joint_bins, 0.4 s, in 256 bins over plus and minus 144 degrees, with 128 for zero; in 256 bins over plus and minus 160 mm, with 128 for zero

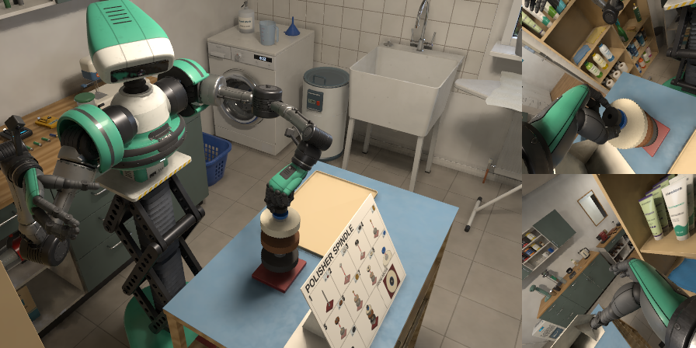R joints 12 45 62 133 63 -97 82, 342 -461 518, 81 49 -32, 51 -86 -3, 96, tips 15 -12 123, 21 106 124, 4 106 125, -13 107 122, -28 104 102. L joints 89 15 -78 54 118 -88 -75, 519 -1 270, 0 -1 -100, 43 91 -1, 22, tips 17 -21 124, 15 -72 125, 6 -45 63, -10 -42 56, -22 -42 51. Torso joints 385. Base. Camera 1017 -836 1076, -45 68 -58, 84 55 -2

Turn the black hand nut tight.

128 128 128 128 128 128 128 255 128 128 128 128 128 128 128 128 128 128 128 128 128 128 128 128 128 128 129 128 128 128 19 128 128 128 128 128 128 128 128 128 128 126 127 128 128 128 128 128 128 128
